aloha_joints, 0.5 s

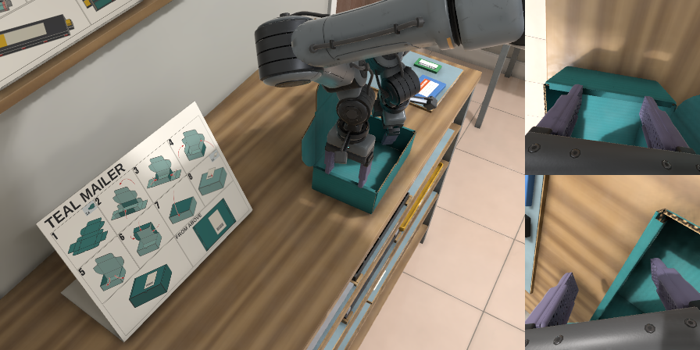R joints 33 20 -83 82 -82 -73 116, 322 -157 915, 22 -38 -90, -57 70 -43, 94. L joints 66 17 -123 95 -51 -25 77, 312 84 940, 0 0 -100, 100 2 0, 74. Torso joints 699. Base. Camera -25 941 1872, 38 -58 -72, -84 -55 -1
[1.158, 0.293, -2.155, 1.653, -0.884, -0.444, 1.337, 0.79, 0.569, 0.342, -1.448, 1.426, -1.437, -1.272, 2.033, 1.00, 0.699, 0.000, 0.000, 0.000]

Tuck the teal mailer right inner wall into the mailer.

[1.147, 0.292, -2.161, 1.638, -0.872, -0.443, 1.327, 0.79, 0.478, 0.343, -1.429, 1.496, -1.351, -1.526, 1.649, 1.00, 0.699, 0.000, 0.000, 0.000]
